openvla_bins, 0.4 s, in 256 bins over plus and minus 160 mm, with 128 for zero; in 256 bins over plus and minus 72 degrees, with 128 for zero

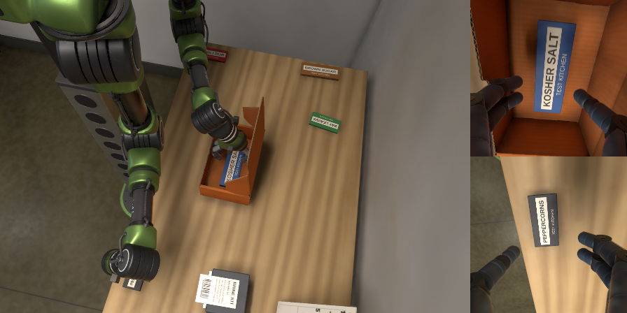R -292 321 1053, -3 42 91, 98 20 -7, 73, tips 0 -46 145, 12 45 147, -12 45 146. L -10 1 1234, -2 43 90, 97 21 -7, 65, tips 0 41 145, 12 -41 146, -12 -40 146. Base. Camera 1200, 2 -42 -91

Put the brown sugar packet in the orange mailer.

128 128 128 128 128 128 149 128 128 128 128 128 128 128 128 128 94 67 124 129 125 123 136 128 130 128 128 127 128 128 127 128 128 128 128
